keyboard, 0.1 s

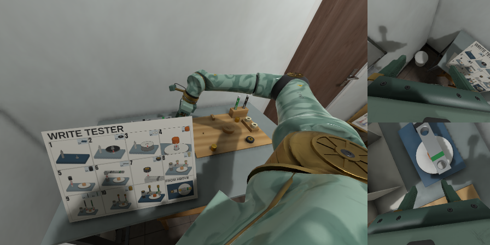R -31 379 461, -43 90 -3, 4 6 100, 62. L -464 93 -158, -39 73 56, 78 -5 62, 110. Base. Head -43 41. Camera 501, 0 65 76, 100 0 0

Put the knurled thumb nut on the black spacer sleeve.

R> d24 f2 s2 e2 l1
